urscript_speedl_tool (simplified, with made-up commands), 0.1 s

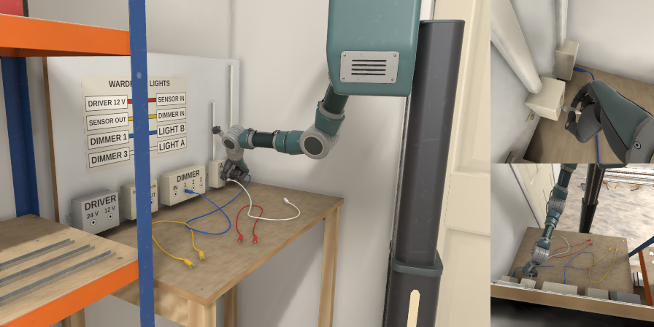R -64 401 1518, -43 89 13, 60 18 78, 0, tips 17 35 106, 19 56 108, 7 44 64, -10 43 57, -22 42 52. Base. Camera 442, 0 21 98, 100 -2 0

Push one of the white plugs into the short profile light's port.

speedl(in_tool([0.014, -0.008, 0.008, 0.00, 0.00, 0.00]), a=5)
rq_move(255)
set_thumb([0.020, 0.080, -0.081])
set_index([0.026, -0.071, -0.080])
set_middle([0.000, 0.000, 0.000])
set_ring([0.000, 0.000, 0.000])
set_little([0.000, 0.000, 0.000])
set_base([0.000, 0.000, 0.00])
